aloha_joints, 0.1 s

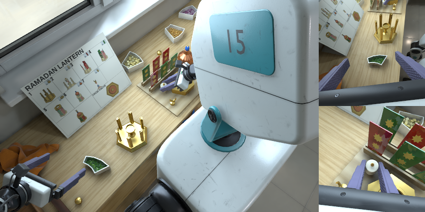R joints 17 62 -41 118 -134 46 16, 481 -230 49, 55 33 -76, 52 -85 0, 33. L joints -1 56 29 115 -80 98 -44, 384 330 243, 28 -61 -74, -91 -41 0, 128. Torso joints 385. Base. Camera 18 248 978, 37 -35 -86, -69 -72 0
[-0.019, 0.985, 0.504, 2.014, -1.389, 1.712, -0.761, 1.00, 0.293, 1.077, -0.707, 2.053, -2.344, 0.809, 0.283, 0.26, 0.385, 0.000, 0.000, 0.000]

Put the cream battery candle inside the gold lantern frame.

[-0.019, 0.985, 0.504, 2.013, -1.389, 1.712, -0.761, 1.00, 0.340, 1.116, -0.673, 2.119, -2.279, 0.882, 0.297, 0.00, 0.386, 0.000, 0.000, 0.000]
